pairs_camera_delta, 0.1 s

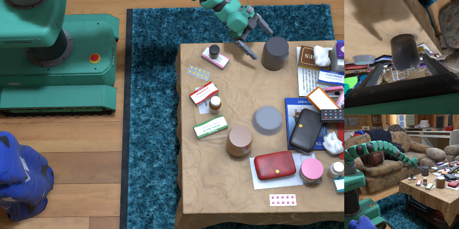R 314 -249 1770, 71 61 37, 51 -79 33, 107. Camera 1633, -3 -38 -92

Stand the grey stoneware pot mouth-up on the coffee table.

position x=+2 y=+2 z=+14 rotation rx=-0.4 ry=+0.9 rz=-0.7
